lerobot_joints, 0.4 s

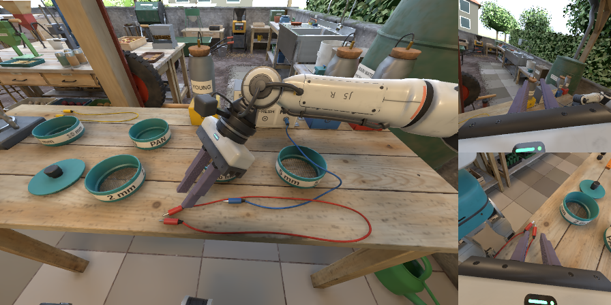R joints 97 16 -92 97 -53 62 -52, 327 123 907, -36 53 -77, 83 56 0, 30. L joints 169 102 -114 105 123 -66 -173, 426 394 1247, 80 -59 -10, -51 -76 41, 30. Torso joints 244. Base. Camera 152 9 1217, 71 8 -70, 11 -99 0
{"right_j1.pos": 97.5, "right_j2.pos": 16.0, "right_j3.pos": -92.0, "right_j4.pos": 96.6, "right_j5.pos": -52.6, "right_j6.pos": 61.6, "right_j7.pos": -51.7, "right_grip.pos": 23, "left_j1.pos": 169.3, "left_j2.pos": 101.5, "left_j3.pos": -113.9, "left_j4.pos": 104.8, "left_j5.pos": 123.2, "left_j6.pos": -65.9, "left_j7.pos": -172.7, "left_grip.pos": 24, "t1.pos": 243.9, "forward.pos": 0.0, "left.pos": 0.0, "turn_left.pos": 0.0}

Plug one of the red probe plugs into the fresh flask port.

{"right_j1.pos": 95.5, "right_j2.pos": 12.9, "right_j3.pos": -94.2, "right_j4.pos": 97.3, "right_j5.pos": -55.8, "right_j6.pos": 57.3, "right_j7.pos": -49.8, "right_grip.pos": 0, "left_j1.pos": 169.3, "left_j2.pos": 101.5, "left_j3.pos": -113.9, "left_j4.pos": 104.8, "left_j5.pos": 123.2, "left_j6.pos": -65.9, "left_j7.pos": -172.7, "left_grip.pos": 24, "t1.pos": 244.0, "forward.pos": 0.1, "left.pos": 0.1, "turn_left.pos": 0.0}
